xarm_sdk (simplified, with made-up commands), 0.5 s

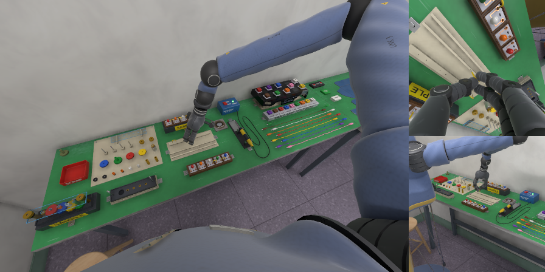R 600 24 98, -10 30 -95, -88 42 23, 0, tips 0 -8 176, 15 7 178, -15 4 177. Base. Head -5 52. Camera 132 -11 728, 61 -5 -79, -8 -100 0
arm.set_servo_cartesian([600.3, 23.8, 98.1, 166.6, 12.5, -118.2])
arm.set_gripper_position(0)
arm.move_thumb(0.0, -8.3, 176.0)
arm.move_index(15.2, 6.7, 178.1)
arm.move_middle(-15.2, 4.4, 176.7)
base.move(0.0, 0.0, 0.0)
head.move(-4.8, 52.1)

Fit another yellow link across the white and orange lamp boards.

arm.set_servo_cartesian([504.2, -35.1, 96.7, 164.0, 10.6, -120.1])
arm.move_thumb(0.0, -3.4, 173.6)
arm.move_index(15.2, 0.3, 175.5)
arm.move_middle(-15.2, 1.4, 175.4)
